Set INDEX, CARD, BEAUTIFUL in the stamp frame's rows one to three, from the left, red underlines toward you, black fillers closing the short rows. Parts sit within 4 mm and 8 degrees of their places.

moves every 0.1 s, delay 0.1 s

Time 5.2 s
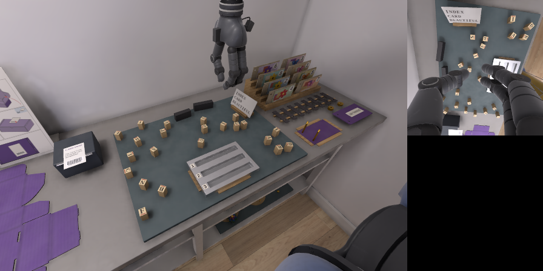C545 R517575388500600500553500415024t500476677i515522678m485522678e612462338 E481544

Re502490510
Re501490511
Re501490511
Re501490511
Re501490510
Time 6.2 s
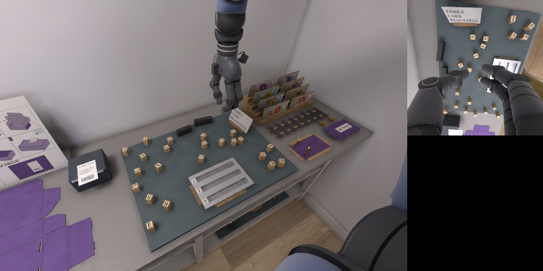C545 R517598388500600500553500415024t500476677i515522678m485522678e611471347 E481544

Re501494507
Re501496506
Re500497505
Re500497504
Re501498504
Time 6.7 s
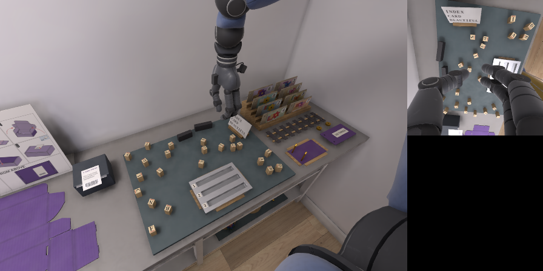C545 R517606387500600500553500415024t500476677i515522678m485522678e610474351 E481544

R499497499
Re501500503
hold
hold
hold
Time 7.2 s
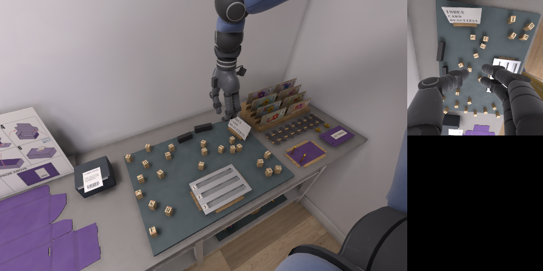C545 R517608388500600500553500415024t500476677i515522678m485522678e609475352 E481544

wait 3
R499499498
Re500500503
Re500498504
Re500498505
Re500498506
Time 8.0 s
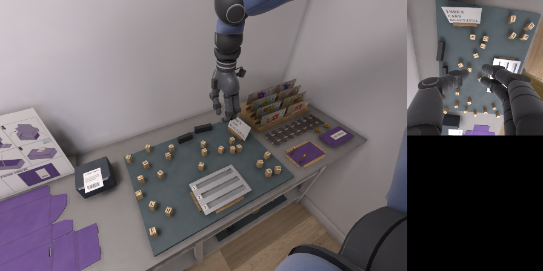C545 R517610387500600500553500415024t500476677i515522678m485522678e609476353 E481544

Re500497506
Re500496506
Re499496507
R499499499e499495508
Re499494508
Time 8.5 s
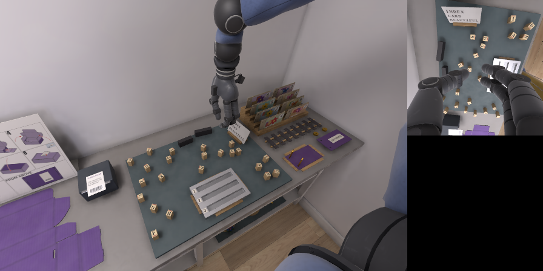C545 R517616387500600500553500415024t500476677i515522678m485522678e608479356 E481544

Re499494509
Re499493509
Re498493509
Re498493509
Re498493509
